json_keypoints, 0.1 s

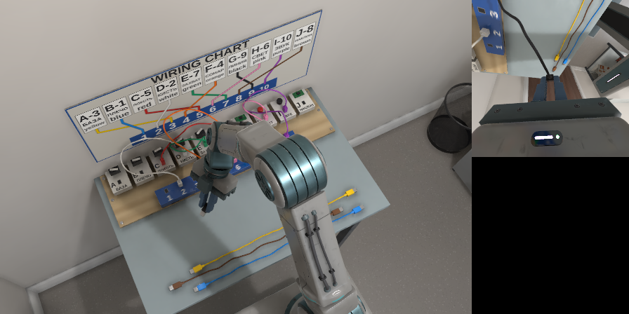R 440 115 212, -28 38 -88, -90 -42 10, 14. Base. Camera 41 237 1358, 39 -20 -90, -44 -90 1
{"arm": {"points": [473.6, 69.0, 317.6, 455.7, 121.6, 209.9, 425.3, 107.5, 213.3]}, "base": [0.0, 0.0, 0.000]}

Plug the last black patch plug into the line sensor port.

{"arm": {"points": [506.3, 46.6, 341.4, 489.0, 80.9, 227.3, 470.5, 73.6, 229.7]}, "base": [0.0, 0.0, -0.001]}
